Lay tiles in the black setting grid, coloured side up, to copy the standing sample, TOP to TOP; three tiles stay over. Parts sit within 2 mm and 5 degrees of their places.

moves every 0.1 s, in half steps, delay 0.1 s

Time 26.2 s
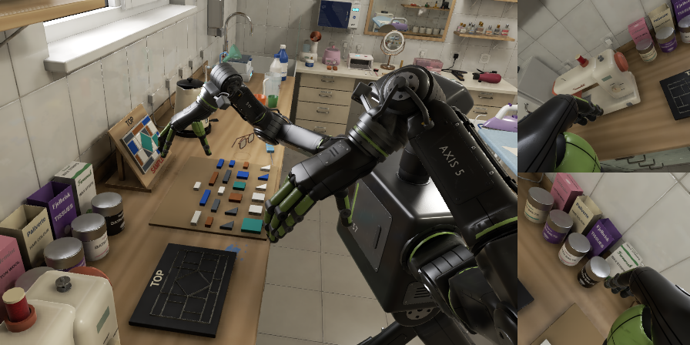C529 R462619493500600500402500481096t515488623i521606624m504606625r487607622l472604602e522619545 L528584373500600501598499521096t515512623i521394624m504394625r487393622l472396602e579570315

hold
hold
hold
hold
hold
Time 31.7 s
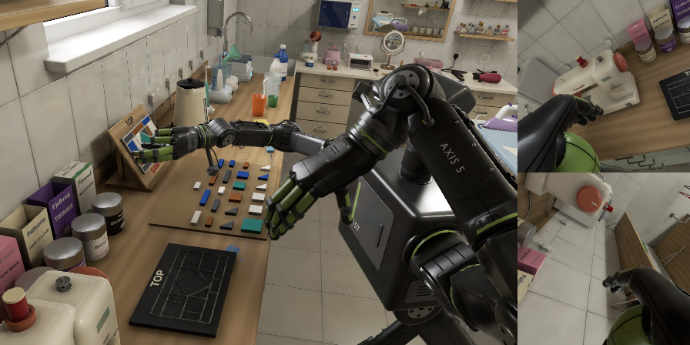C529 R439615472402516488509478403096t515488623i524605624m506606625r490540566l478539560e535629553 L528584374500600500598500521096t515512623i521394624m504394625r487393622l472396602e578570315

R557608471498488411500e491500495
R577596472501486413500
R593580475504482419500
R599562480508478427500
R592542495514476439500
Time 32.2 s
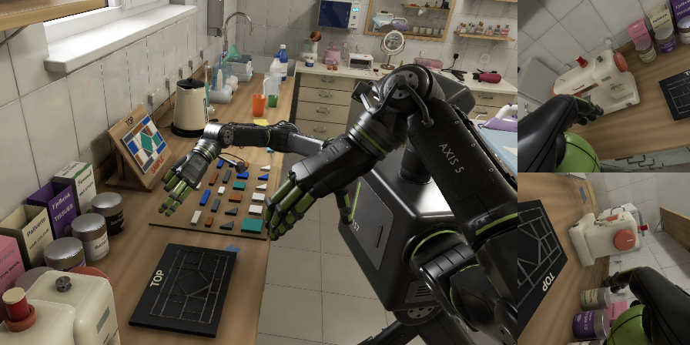C529 R460644464447582478501474403096t515488623i524605624m506606625r490540566l478539560e532629551 L528584374500600500598499521096t515512623i521394624m504394625r487393622l472396602e578570315

R574522514521474455500e487484494
R553506530524470473500e488472498
R540494540524468483500e490472500
R534488543523468488500e490476497
R531484544520468491500e491476498
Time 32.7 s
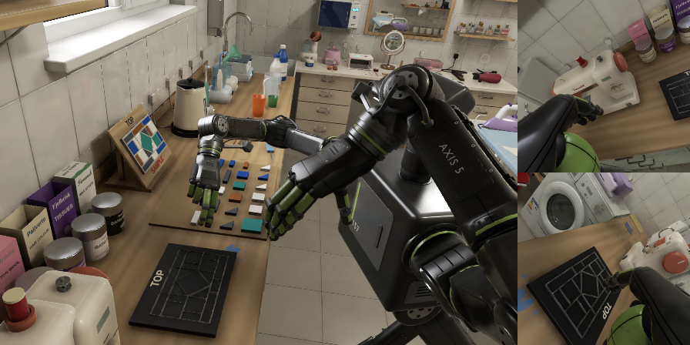C529 R478648471481597486520490403096t515488623i524605624m506606625r490540566l478539560e530625550 L528584374501600500598499521096t515512623i521394624m504394625r487393622l472396602e578570315

R528482541516470490500e493478497
R530480540513472490500e494480498
R527476537512474492500e496480499
R523478535511476493500e496482499
R522476530508478494500e497480500
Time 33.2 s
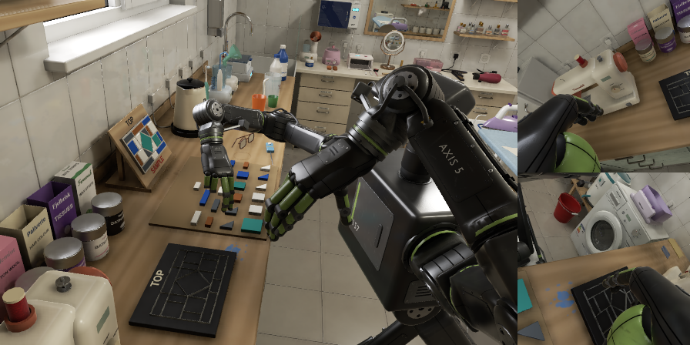C529 R487643482493600496546499411096t515488623i524605624m506606625r490540566l478539560e528619550 L528584374501600500598499521096t515512623i521394624m504394625r487393622l472396602e578570315

R520480526506480492500
R518482522505484494500
R515484517504486495500
R511486514503490497500e500490500
R508488512501492498500e502490501
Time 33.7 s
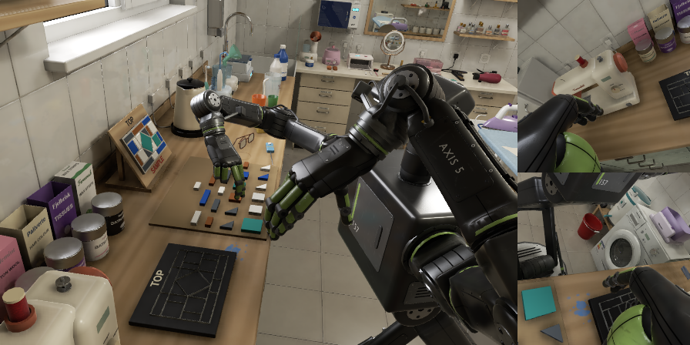C529 R491639489499600499560500420096t515488623i524605624m506606625r490540566l478539560e528616550 L528584374500600500598499521096t515512623i521394624m504394625r487393622l472396602e578570316

R506494508501494498500e500496500
R504498501e498500499
hold
hold
R503498500
hold
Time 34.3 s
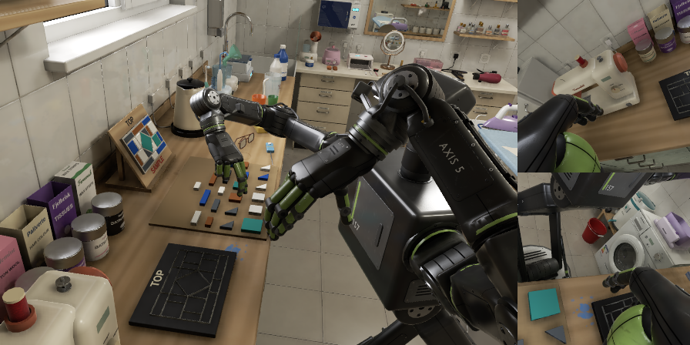C529 R492638490500600500563500422096t515488623i524605624m506606625r490540566l478539560e528615550 L528584374500600500598499521096t515512623i521394624m504394625r487393622l472396602e579569315

hold
R506496499
hold
R503496500
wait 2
R503508500t500506501i500491501m500493500
R503522500t500512501i500485501m500488500
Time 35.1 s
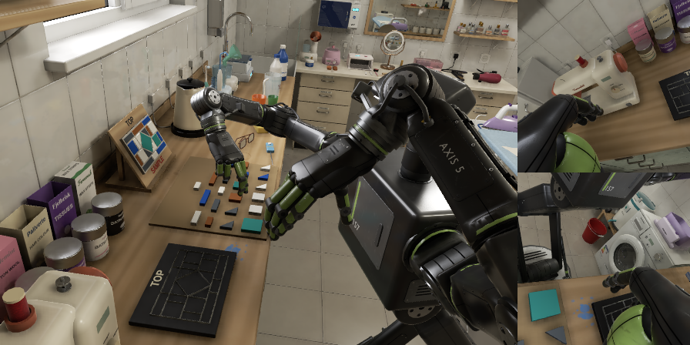C529 R493637490500600500562500422096t515488623i524605624m506606625r490540566l478539560e528615550 L528584374500600500598499521096t515512623i521394624m504394625r487393622l472396602e579569315

R503542500t500514501i500487500m500488500
R502558501501502498500t500513500i500489500m500488500
R503572503t500513500i500488500m500488500
R503582503t500513500i500487500m500488500
R503576500t500513500i500488500m500488500
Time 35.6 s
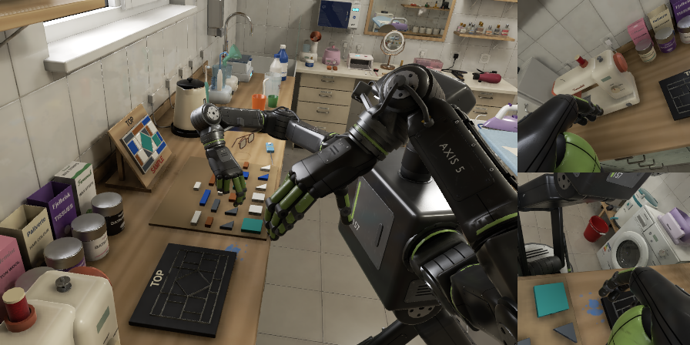C529 R493651491501600500562500421065t515507624i524585625m506588625r490540566l478539560e531618552 L528584374500600500598499521096t515512623i521394624m504394625r487393622l472396602e579569315

R503562500t500511500i500488500m500488500
R502544501502500501500t500509500i500495500m500488500
R503528500t500503500i500495500m500495500
R501512498t500503500i500498500m500496500
R503502500t500499500i500499500m500499500
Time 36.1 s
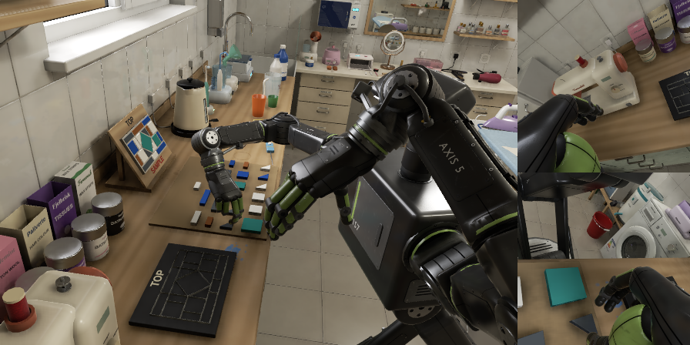C529 R493667491501600501562500422033t515522624i524570625m506570625r490540566l478539560e532622553 L528584374500600500598499521096t515512623i521394624m504394625r487393622l472396602e579569315

Rt500508499i499496499m500495499r500500499l501500499
Rt500503500i500499500m500499500r500501500l501500500
R501500498t500507499i500497499m500497499r500500499l501500499
R501512498t500499500i500502500m500501500r500500501l500500501
R501526498t500498500
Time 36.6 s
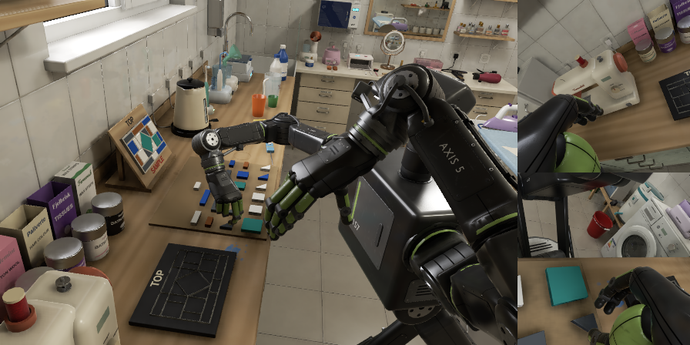C529 R493668491501600501562500422025t515527624i524567625m506567625r490540566l479539559e533622553 L528584374500600500598499521096t515512623i521394624m504394625r487393622l472396602e579569315

R503530500e500502500
R503526500
R503512500500500500500
Rl500500499
hold
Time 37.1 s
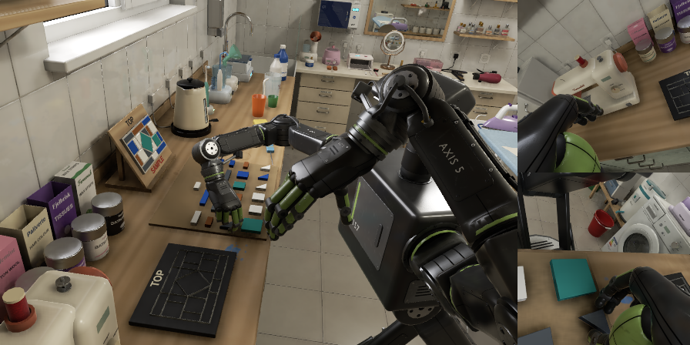C529 R493674491501600501562500422028t515525624i523568625m506568625r490540566l479539560e533623553 L528584374500600500598499521096t515512623i521394624m504394625r487393622l472396602e579570315

R501498498
Rt500504500i500497500m500496500
hold
Rt500504500i500496500m500496500
Rt500503500i500496500m500496500
Rt500503500m500496500
Rt500501500i500496500m500496500
Rt500498500i500501500m500495500
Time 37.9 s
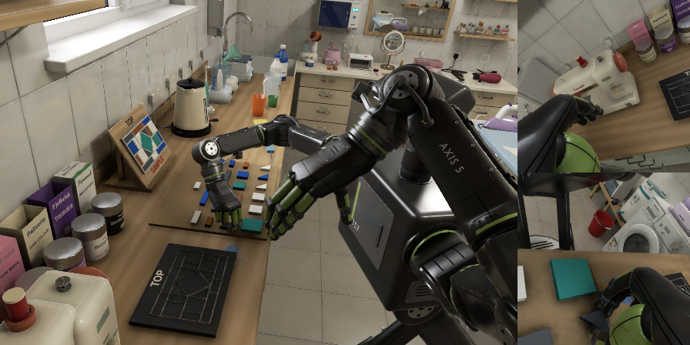C529 R493674491501600501562500422018t515530624i524563625m506561625r490540566l478539559e533624552 L528584374500600500598499521096t515512623i521394624m504394625r487393622l472396602e579570315

Rt500504499i500499499m500499499r500500499
Rt501509498i499498499m500499499r500500497l501500498
Rt501510498
Rt500506499r500500497l501500497
Rt500506498i500496499m500497498r500500497
Rr500500497l501500498
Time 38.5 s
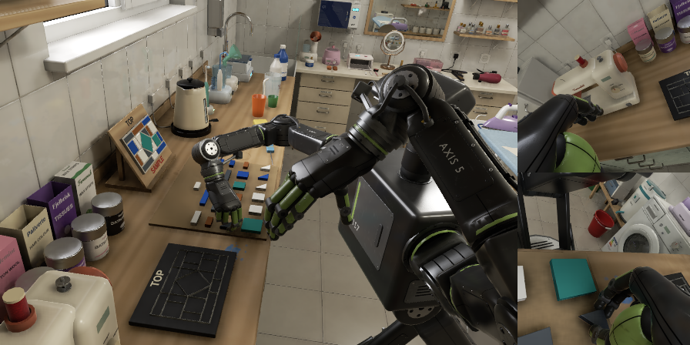C529 R493674491501600501562500422016t516531624i523564625m506561625r490540563l479539557e533624552 L528584374500600500598499521096t515512623i521394624m504394625r487393622l472396602e579570315

Rt500507498i500495499m500496499r500500497l500500498
Rr500500497l500500498
Rt500508498m500496499l500501498
R501488496r500501498l500501498
R502478488r500501498l500501498
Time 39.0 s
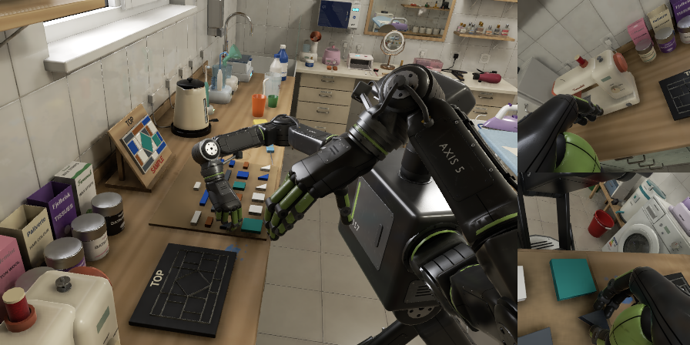C529 R493674491501600501562500422016t515531624i524562625m506561625r490540559l479539554e533624552 L528584374500600500598499521096t515512623i521394624m504394625r487393622l472396602e579570315

R498472470t501508498
R494468451r499501499l500501499
R492470431
R490474417
R488480407i499496499r500501499l500501499e442504445
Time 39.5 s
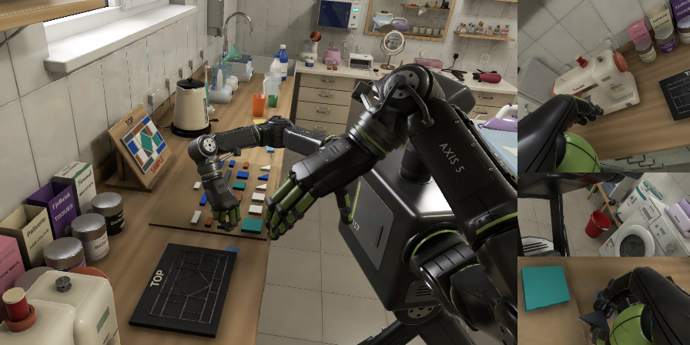C529 R492668481501600501562500422016t515531624i524563625m506561625r490541557l478541551e526624548 L528584374500600500598500521096t515512623i521394624m504394625r487393622l472396602e579570315

R487484405e443500440
R487488402e445504435
R487492402e447506429
R487496402e451506424
R489498403t501509498i499495499m500496498r500501500e457504423
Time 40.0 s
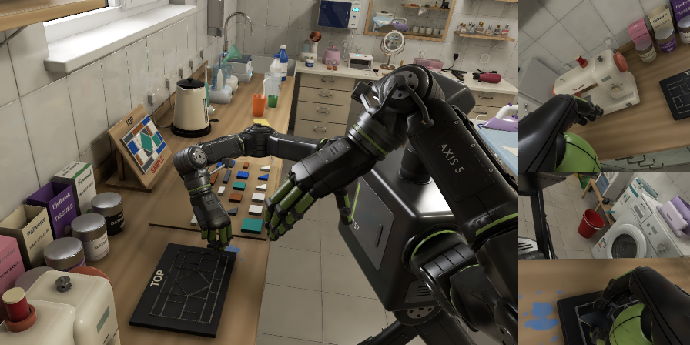C529 R487664454501600502562501422016t515531624i524563625m506561625r490542556l478542551e510625530 L528584374500600500598499521096t515512623i521394624m504394625r487393622l472396602e579570315

R488502407m500495498e462500423
R488506413t501510497i499494498
R491510426
R493514442
R496518463
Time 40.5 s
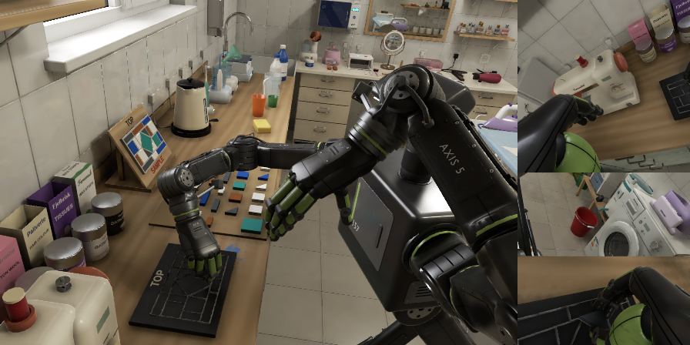C529 R483666429501600502562501422015t515531624i524562625m506560625r490543556l478542551e501626510 L528584373500600500598499521096t515512623i521394624m504394625r487393622l472396602e579570315

R500516482
R501510493
hold
hold
hold
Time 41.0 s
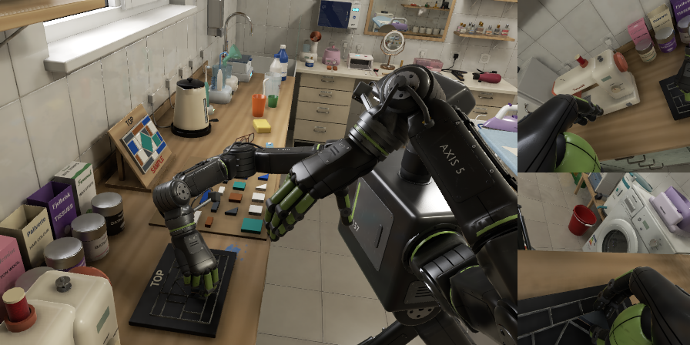C529 R482670423501600502562501422015t515531624i524562625m506560625r490543556l478542551e499628504 L528584373500600500598499521096t515512623i521394624m504394625r487393622l472396602e579570315

hold
hold
R500496503
hold
R500498503
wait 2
R502506501
R502512501
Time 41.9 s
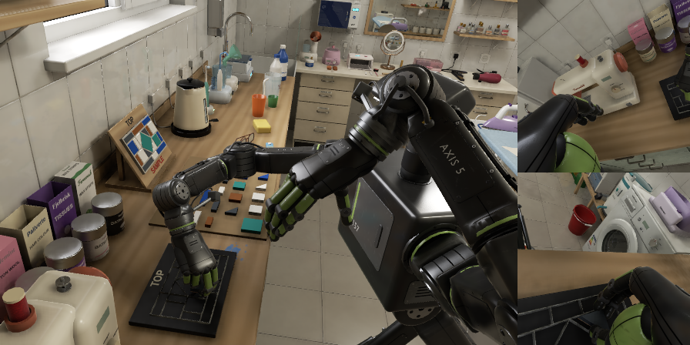C529 R482670424501600502562501422015t515531624i524562625m506560625r490543556l478542551e499628505 L528584373500600500598499521096t515512623i521394624m504394625r487393622l472396602e579570315

R502512501
R502508501
R502504501
hold
hold
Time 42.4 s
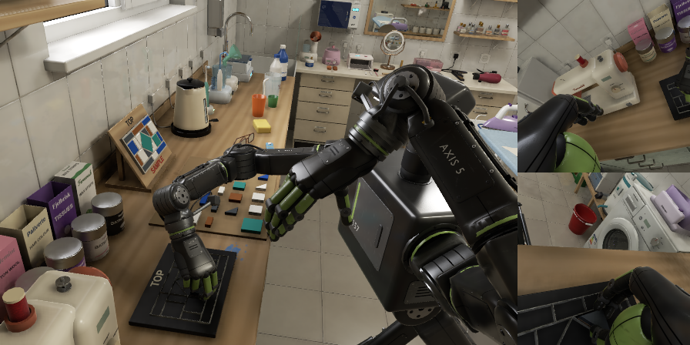C529 R482673424501600502562501422015t515531624i524562625m506560625r490543556l478542551e500630504 L528584373500600500598499521096t515512623i521394624m504394625r487393622l472396602e579570315

Rt501505499i499497499m500498499
Rt500501500i500500501m500499500
Rt500498500i500502500m500502500
Rt500496500i500504500m500504500
hold
Rt500498500
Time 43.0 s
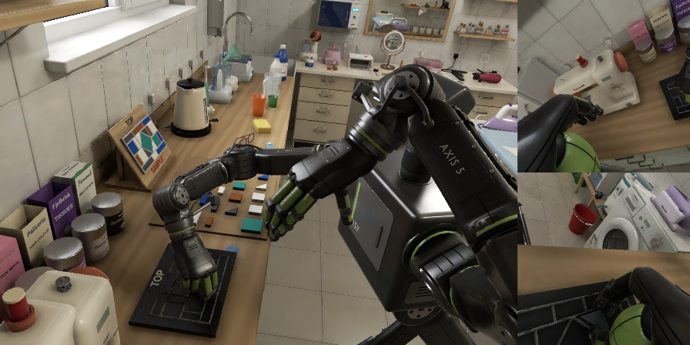C529 R482673424501600502562501422020t515529624i524564625m506562625r490543556l478542551e500630504 L528584373500600500598499521096t515512623i521394624m504394625r487393622l472396602e579570315

Rm500503500r500499501l500499501
Rm500503500r500498504
Rr500499504l501498505
Rr500499507l501499503
Rl501499506
Rr500499505
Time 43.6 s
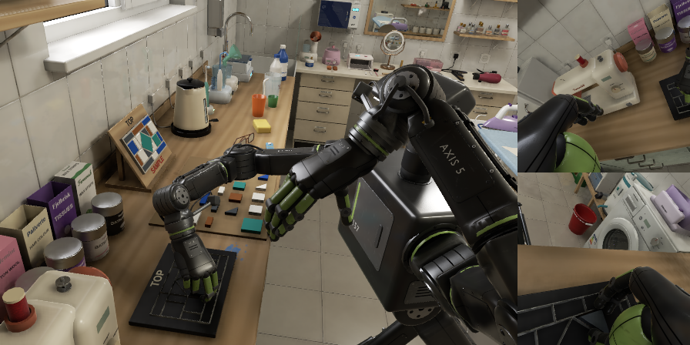C529 R482673424501600502562501422025t515527624i524567625m506567625r490541561l478540554e500630504 L528584373500600500598499521096t515512623i521394624m504394625r487393622l472396602e579570315

Ri500501500r500500502l500499504
R502490501t500499500i500502500m500501500r500500501
R502478501
R506470518
R515470545
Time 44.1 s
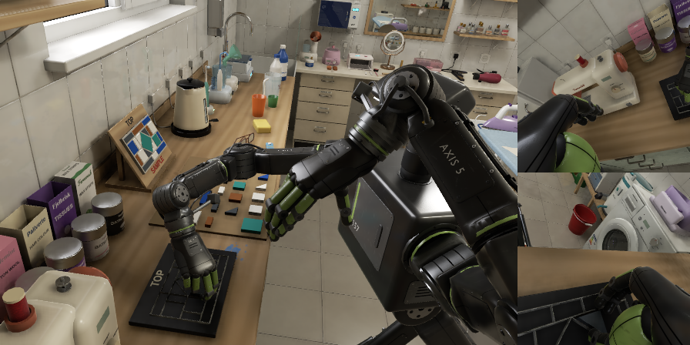C529 R482671424501600502562501422027t515526624i524568625m506568625r490540566l478539559e500629504 L528584373500600500598499521096t515512623i521394624m504394625r487393622l472396602e579570315

R519476575e518486569
R524482597498498499500e530488586
R528486611
R531490618
R532492619
